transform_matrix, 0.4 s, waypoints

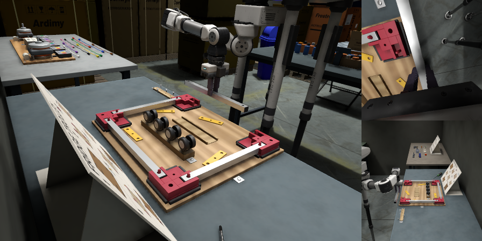R 483 195 73, 0 0 -100, -97 -25 0, 19. Base. Camera 969 1047 420, -34 -83 -45, -93 36 5
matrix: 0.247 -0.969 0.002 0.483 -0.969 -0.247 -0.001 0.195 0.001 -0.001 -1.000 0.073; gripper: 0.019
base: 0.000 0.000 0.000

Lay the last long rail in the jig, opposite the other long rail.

matrix: 0.257 -0.967 0.002 0.501 -0.967 -0.257 -0.002 0.279 0.002 -0.001 -1.000 0.074; gripper: 0.000
